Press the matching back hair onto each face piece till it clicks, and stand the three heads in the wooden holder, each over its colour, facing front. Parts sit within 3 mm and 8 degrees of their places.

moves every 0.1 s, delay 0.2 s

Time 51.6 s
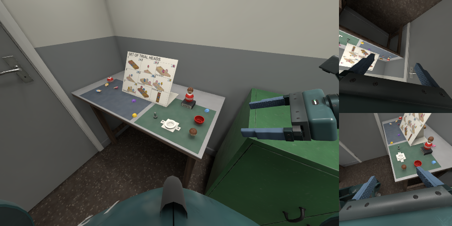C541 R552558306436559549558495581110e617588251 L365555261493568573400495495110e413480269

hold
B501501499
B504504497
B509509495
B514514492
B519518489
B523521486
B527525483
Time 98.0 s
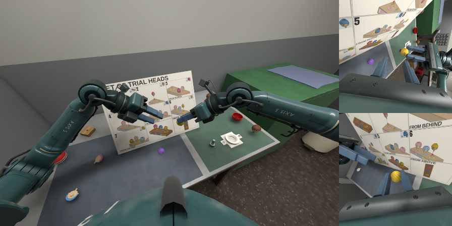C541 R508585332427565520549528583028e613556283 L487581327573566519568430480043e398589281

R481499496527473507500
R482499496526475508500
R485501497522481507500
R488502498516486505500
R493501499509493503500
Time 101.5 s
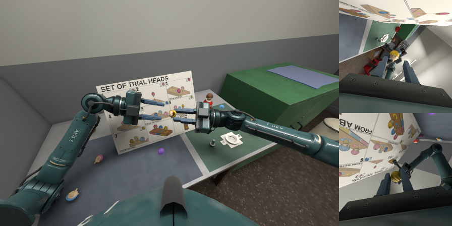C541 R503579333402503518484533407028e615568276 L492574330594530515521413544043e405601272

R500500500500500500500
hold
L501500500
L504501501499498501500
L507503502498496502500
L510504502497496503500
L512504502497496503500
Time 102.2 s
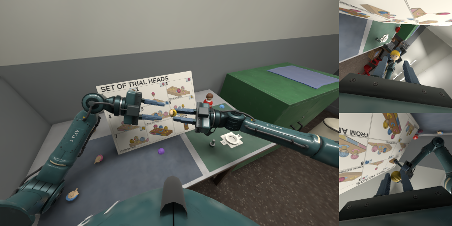C541 R503579333402502519482526405028e615569276 L492574330594530515521413545043e405601273

L514505503498497502500
L514505503
L511505503
L508503501
L505501500
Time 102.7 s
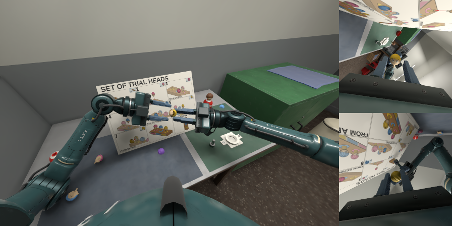C541 R503579333402502519482526405028e615569276 L498576332592535519522416550043e408601275

L502501500
hold
hold
R500500500500500500492 L500500500499501499500
L501500499499502498493
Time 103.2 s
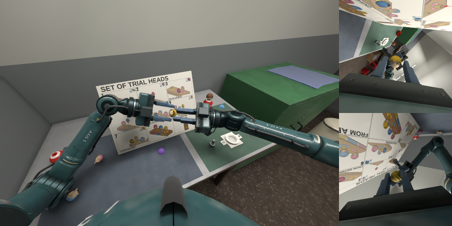C541 R503579333402502519482527405028e615569276 L501577332592535519522416549043e410602276

hold
L500500500500500500493
L500500500500500500493
L500500500
L500500500500500500493
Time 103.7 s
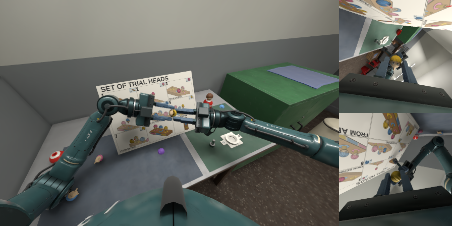C541 R503579333402502519482527405027e615569276 L501577332593534518521416550035e410602276

hold
L500500500500500500493
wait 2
L500500500498500500500
L500500500497500501500
L501500500495499501500
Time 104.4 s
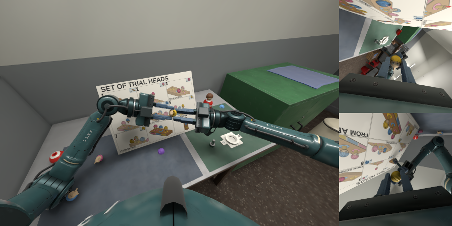C541 R503579333402502519482526405027e615569276 L501577332593533518521416550029e410602276

L501500500494499501500
L501500500494499500500
L500500500494499500500
L500500500494499501500
L501500500495499501500
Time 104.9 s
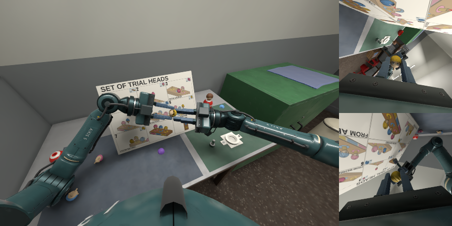C541 R503579333402502519482526405027e615569276 L501577332592536516521420556029e410601277

L501501500
hold
hold
R499499500501500500517 L501500500499500500507
hold
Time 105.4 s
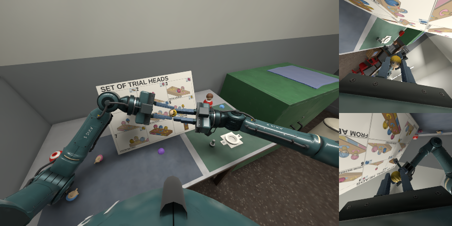C541 R503579333402502519483526405027e615569275 L501577332592537515521423561029e410600278

hold
L500500500
hold
hold
R503501500502499500500
R507501500506497500500
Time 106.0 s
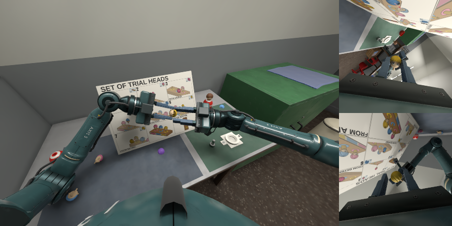C541 R503579333402502519483526405044e615569276 L501577332592537515521424561030e410600278

R509501501512495501500 L500500500498497502500
R507500501517493502500 L500501501494492504500
R503500501515493501500 L501501501491489506500
R501500501508496500500 L501501501490487507500
L501500500490486507500e505495509
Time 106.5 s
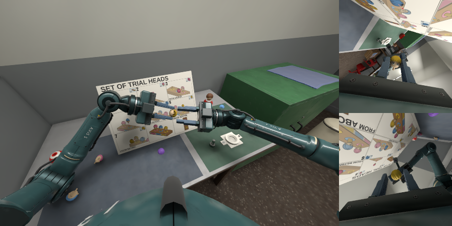C541 R506579333401498511489543411044e614571275 L501577332589542519519428567030e410600279

L500500500490486506500
R500500500 L500500500492489505500
L500500501
hold
hold
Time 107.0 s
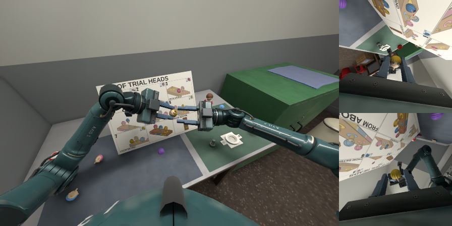C541 R506580333400498509491547412044e613572276 L501578332578555530510441580030e412597283

hold
R497499501504499501500 L500500500500500500490
R494499502508498501500
R492499502507498501500
R492499501
hold
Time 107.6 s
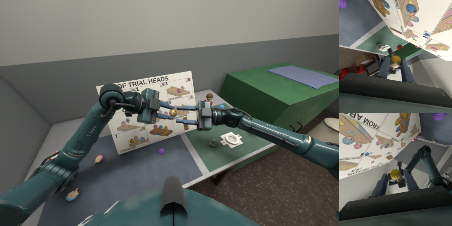C541 R505579334400497507492551415044e612573276 L501578333578555530510442581029e412597284

R498500500500500500500
hold
R500500500500500500460
R500500500500500500460
R500500500500500500460
R500500500500500500467
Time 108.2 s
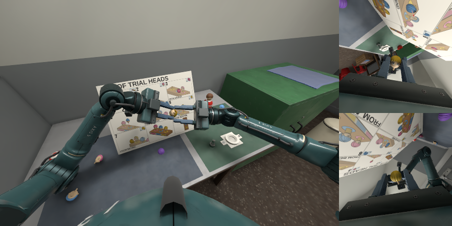C541 R503579334400496506493554416042e610574278 L501578333578555530510442580029e412597284

hold
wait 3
R501500500 L499499500
R502500500 L498499499
R504501501 L497499499
R505501501 L497499499
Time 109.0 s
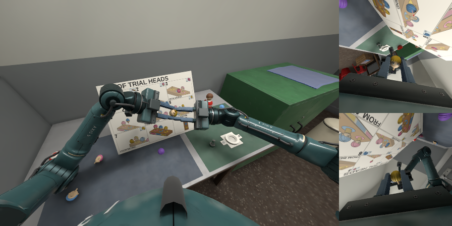C541 R503579334400496506493554416028e610574278 L501578332578555530510442580029e412597284

hold
L496499500
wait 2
R506502502 L495498500
R507502502 L494498500
L494498500
R507502502
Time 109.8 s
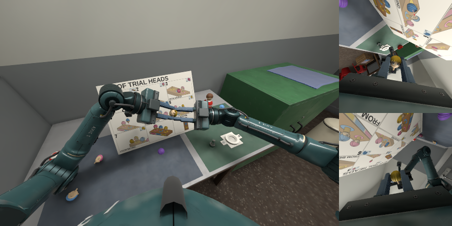C541 R503579334400496505493554416028e610574278 L501577332578554530510442580029e412597283

hold
hold
R504502502 L497499501
R502502503 L499500501
R502501502 L500501501
R502501501500500500514 L502501500
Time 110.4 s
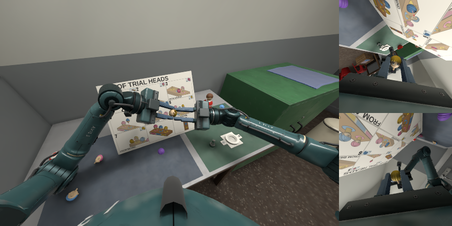C541 R503579334400496506493554416026e610574277 L501577332578555530510442581029e411597283

hold
hold
hold
R500500500499500499500 L500500500501501500500
R501501500494500498500 L500500500506503501500
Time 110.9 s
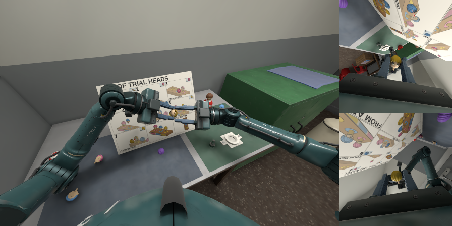C541 R504579334400496506493554416040e610574277 L502578332578555530510442580029e412597284

R503502500488500497500 L500500500511505501500
R503502500485499496500 L500500500513506501500
R502501500485499496500 L500500500514506501500
R501501500485499496500 L500500500514506502500
R501501499486500496500 L500499500513505502500
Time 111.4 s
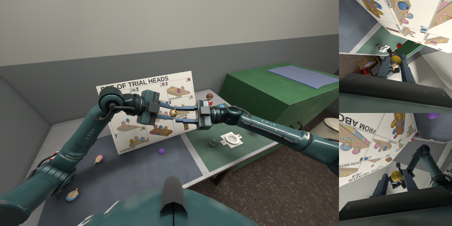C541 R505580334400501505496540408040e612571278 L502578332580551532517430570029e410597282

R501501499491500497500 L500499500508503501500
hold
hold
L500501500500500500500
hold
R499499500 L500500500500500500507
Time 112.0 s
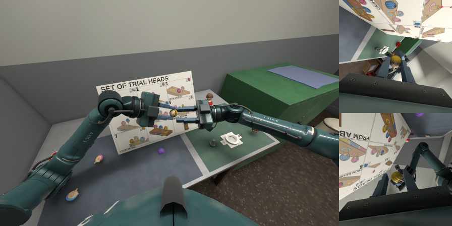C541 R505580334400506504498524403040e613566279 L502578332581548535522421557029e408597280

R497498500502499502500
R495497499503497504497
R496499499
R498500500501499502497
R500500500500500501497 L500500500500500500507
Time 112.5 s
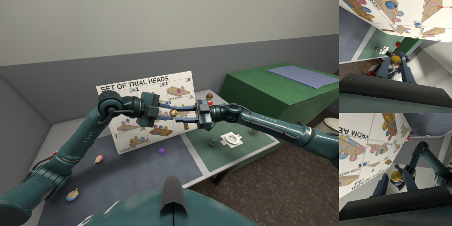C541 R504580334400504502499526404039e611568280 L502578332581548535522421557029e408597280

R500500500500500500497
R500500500500500500497
R500500500500500500497
R500500500500500500497
R500500500500500500497
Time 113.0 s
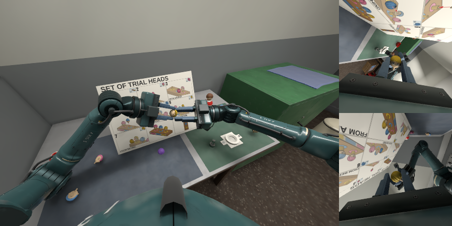C541 R503580334400502501499527404031e611569280 L502578332581548535522421557030e408597280

hold
R500500500500500500497
hold
hold
L500500500500500500513
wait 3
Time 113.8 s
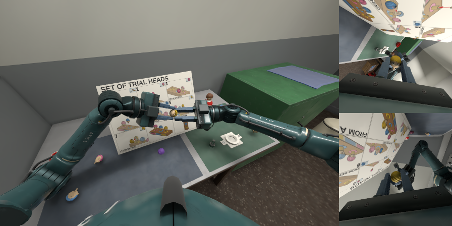C541 R503580334400502501499527404028e611569280 L502578332581548535522421557032e408597280

L497498499
L492495496
L487492494501501501500
L484491492502501501500e489497495
R500499500506500499500 L484493493507505504500
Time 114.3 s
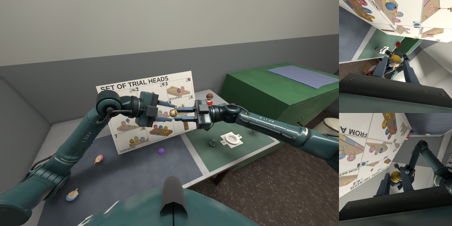C541 R503580334400502501499527404028e611569280 L500577332581548535522421557043e406597280

R499498499515499497500 L486500494514511508500
R499497499525498496500 L487505496519515510500
R498498499534496495500 L486509496521516511500
R498500499539495495500 L486511496521516511500
R498500499539495495500 L487512496521516510500
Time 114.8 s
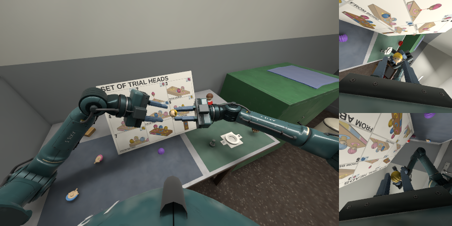C541 R503579333400505501502545411028e611568280 L492575329580550533537415539043e399593277

R497500499539494495500 L492512498518515509500
R497501498539493495500 L497510500515512507500
R496502498539492495500e497499504 L500506501510508505500
R496502498539491496500e497499504 L501503500
R496501498539490496500
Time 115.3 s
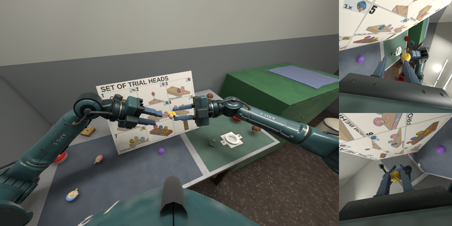C541 R502579333401516498515591462028e610569281 L487581327580552529555417497043e392591273

R496502498538490496500
R496503497538489496500
R496503498538488497500
R496503498538487497500
R496503498538487497500
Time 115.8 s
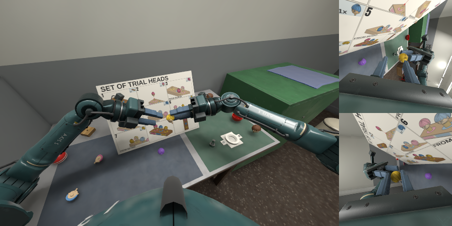C541 R500580332403526496523592533028e608569283 L487581327580553528557418492043e392590273

R495503498537486497500
R496503498537485497500
R496504499537484497500
R496504498537483497500
R496503498536482497500
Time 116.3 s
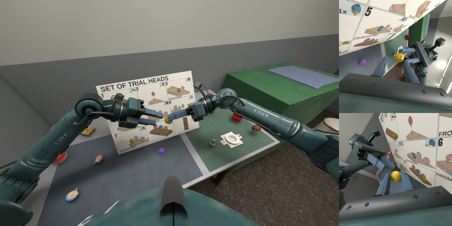C541 R498582331407535493512548587028e604571285 L488581327580553528557418492043e392590273

R497503498535482498500
R497503499532483499500
R498503500525486499500e496498504
R498502500516491499500
R499501500507496499500
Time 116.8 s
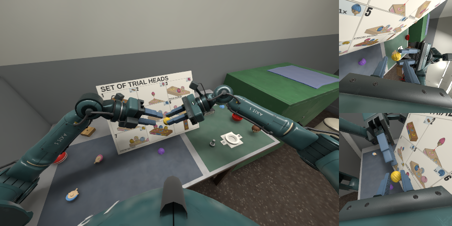C541 R496583330411545491483487598028e601573288 L488581327580553528557418492043e392590273

R499500499
R500499500500500500500
hold
R500500500500500500495
L503502501
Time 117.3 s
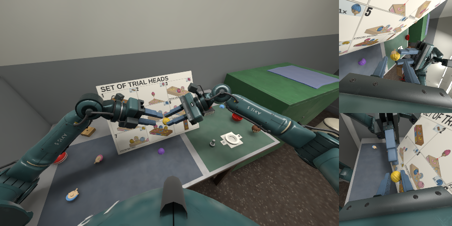C541 R495584330412547490475473593028e600572289 L488581327580553528557418492043e392590273

R500500500500500500504 L506505502
R500500500 L510508504
L513509505
L514510505
L514509505499500499500
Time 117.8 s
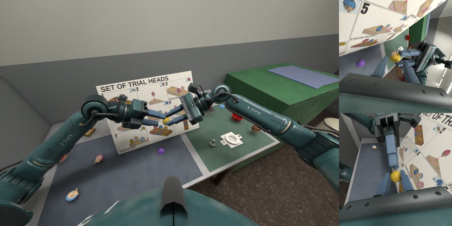C541 R495584330412547490475473593028e600572289 L491584328580553528557418492043e394592274

L512508504
L510506503500500500500
L506504502
hold
hold
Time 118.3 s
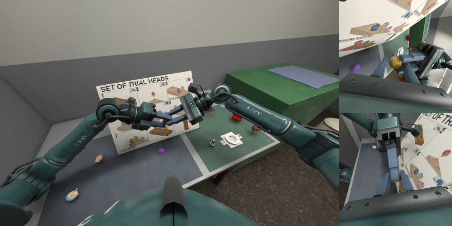C541 R495584330412547490475473593028e600572289 L497588330580553528557418493043e399594276

L499500500500500500495
hold
L500500500500500500495
hold
L500500500500500500495
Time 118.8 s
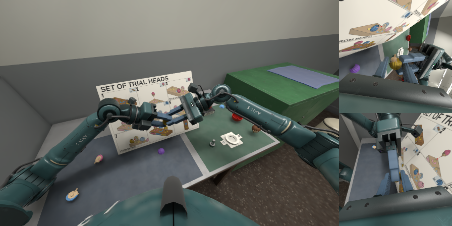C541 R495584330412547490475473593028e600572289 L497588331580553528557418493033e399595276

hold
hold
hold
R500500500500500500514
hold
hold
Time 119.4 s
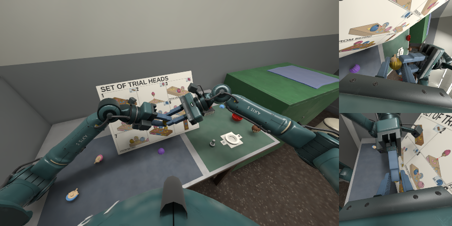C541 R495584330412547490475473593028e600572289 L497588331580553528557418493031e399595276

hold
R503498500
R510495501
R517490502
R523486502
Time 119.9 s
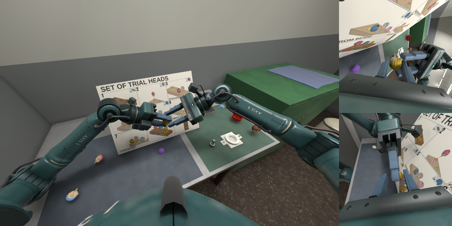C541 R496584330412547490475473593042e600572289 L497588331580553528557418493031e399595276

R524484503498503498500 L498494501e502500502
R521484503494511493500 L494480504498499500500
R518485503490519489500 L489465508494496499500
R517488503488523487500 L483455512489492498500
R519491503488524487500 L479452515485488497500
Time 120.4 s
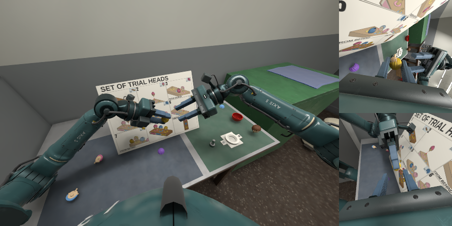C541 R507576331415552496483479596042e607567285 L495583332580553528556418495031e400594278

R520493503488525488500 L477453517483487496500
R522493503489527489500 L475456520482487496500
R523494502491527491500 L472459522482486496500
R524496502492528492500 L470461525482486496500
R524497502492528493500 L469466527482485496500e501475514
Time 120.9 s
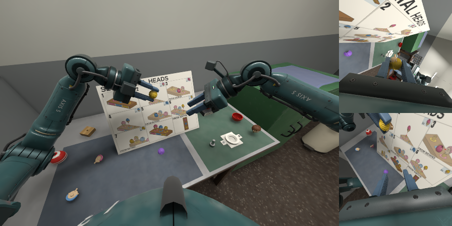C541 R517571333432571518525499597042e614554282 L484559341577557529549418530031e399580289

R523498502493529493500 L467471529482485496500
R523498502495529494500 L466477531482484496500
R523499501496530495500 L464483532482483495500
R522499501497531496500 L464491534482482495500
R520499502499531497500 L465499534481482495500
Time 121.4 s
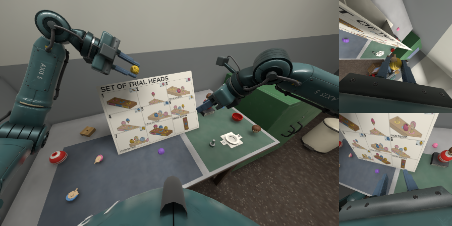C541 R529570334456581539569504572042e617546279 L466543356573561530530431567031e399567296

R517500502501531498500 L466507534481482495500
R515500501502530499500e494492507 L468516533481481495500
R511499501502524499500 L471524531481481495500
R507499501502517500500 L474532527482481495500
R504500500 L479539523483481495500
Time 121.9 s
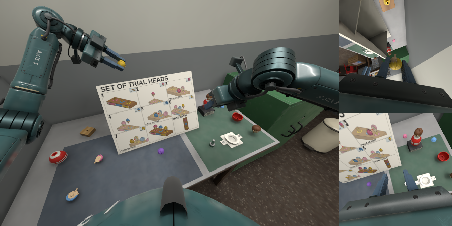C541 R539570334485582555597501526042e616542280 L449546373569565532498458591031e399558298

R501500500500503500500 L483545519483481495500
R500500500 L489549514484482495500
L494550508487485496500e501523493
L499545502493491498500
L501533499
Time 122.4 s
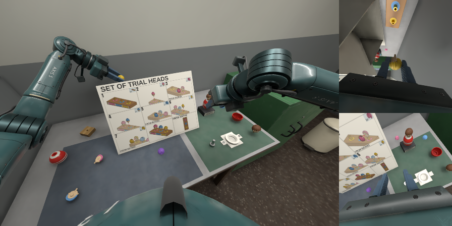C541 R540569334491582557599500514042e615541282 L440568383564569533464489593031e399563298

L501517499
hold
hold
hold
hold
hold
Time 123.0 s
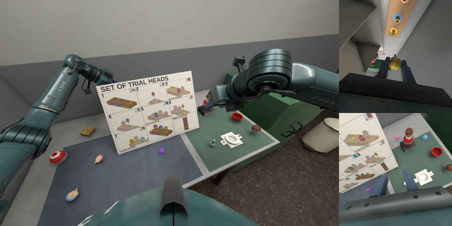C541 R540570334491582557599500515042e615541282 L440580382563570534460492591031e399570295

L501499500
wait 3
L502520500499499502500
L504541500499498503500
L504553500499498503500
L502547500499498503500
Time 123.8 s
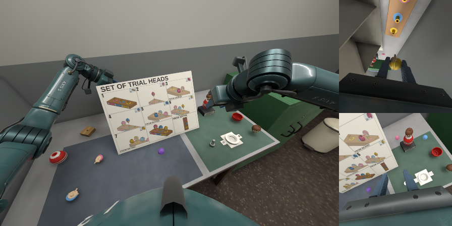C541 R540569334491582557599500515042e615541282 L440582383563570534459492591031e399571294

L501530500
hold
L500501500
hold
L501500500
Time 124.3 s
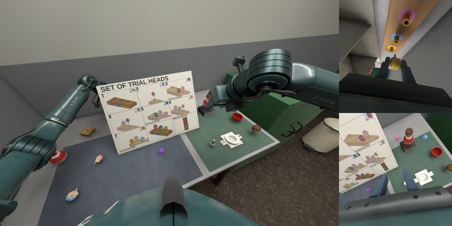C541 R540570334491582557599500515042e615541282 L442601382559573534457492590031e400578291

L506501502
L512503504
L518506506500501500500
L521508507
L521511507500501501500
L519513506500501501500
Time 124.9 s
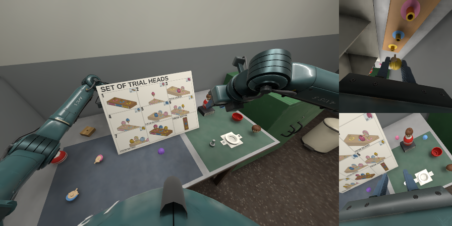C541 R540570334491582557599500515042e615541282 L446602384559573534458492590031e403578293

L513513504500501500500
L507512502500501500500
L503508500
hold
hold
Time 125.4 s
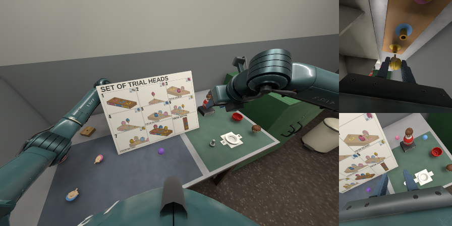C541 R540570334491582557599500515042e615541282 L454608386559574533460492591031e408580295

hold
L499502501
L499503501
L500504500
L500505500
L500506500499499502500
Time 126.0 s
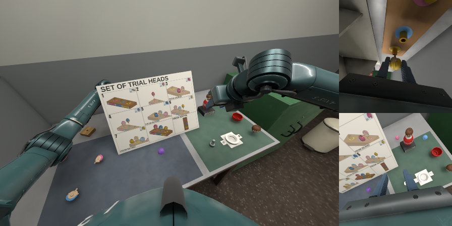C541 R540570334491582557599500515042e615541282 L454610387559574533460492591031e409580295

L500505500498499503500
L500503500498499503500
L500503500
hold
L500503500500500500500
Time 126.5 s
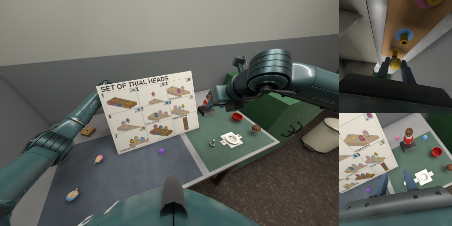C541 R540570334491582557599500515042e615541282 L454612387557576532459492591031e409580296

hold
hold
L500503500500500500511
hold
L500502500
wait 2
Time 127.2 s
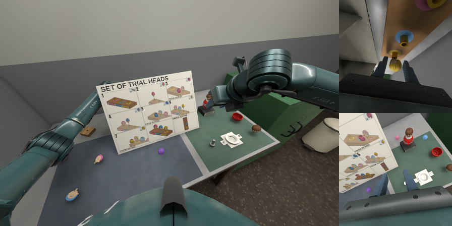C541 R540570334491582557599500515042e615541282 L454613387556576532459492591042e409580296

hold
L495493497e498501498
L488485494
L476478491502503501500
L467474490505506503500
L461468490510511505500
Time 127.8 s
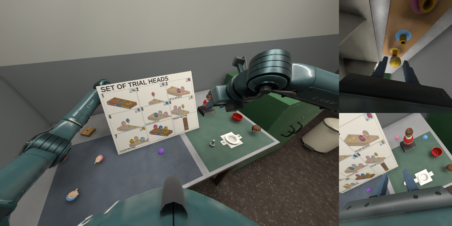C541 R540570334491582557599500515042e615541282 L451609385556576532459492591042e408580295

L460465490515515506500
L460461490516516507500
L463458489516516507500
L467454488516516507500
L471452487515516507500
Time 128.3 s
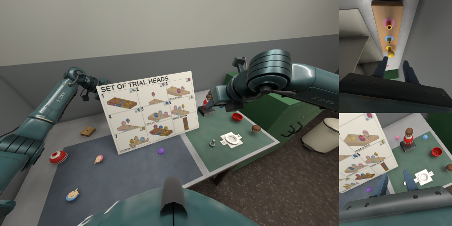C541 R540570334491582557599500515042e615541282 L431591380556574536482468593042e395574289

L477449486515516508500
L484448485516516508500e490483498
L494447483516515509500
L502448482516515509500
L513449481516515509500
